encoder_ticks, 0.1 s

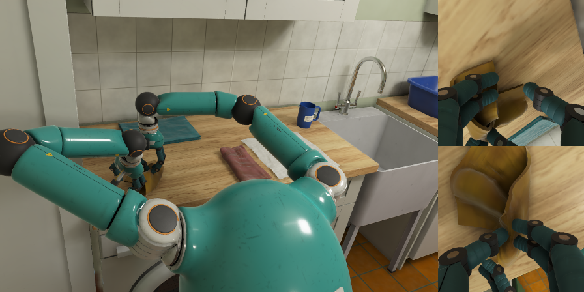R joints 134 21 -84 68 -72 91 12, 495 108 68, 4 -6 -100, -47 -88 3, 3, tips 0 -12 145, 12 8 146, -12 8 146. L joints 141 84 -107 137 -103 66 126, 469 195 49, 48 -3 -87, 68 65 35, 29, tips 0 24 145, 12 -23 146, -12 -23 147. Torso joints 399. Camera -459 416 738, 75 -44 -49, -45 -89 10
3568,2287,1092,2820,1223,3086,2189,3,0,-12,145,12,8,146,-12,8,146,3650,3005,828,3609,873,2795,3478,29,0,24,145,12,-23,146,-12,-23,147,399

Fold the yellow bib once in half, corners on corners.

3568,2287,1092,2820,1223,3086,2189,0,0,-3,141,12,2,143,-12,1,144,3627,2996,816,3607,834,2776,3496,29,0,24,145,12,-23,146,-12,-23,146,399
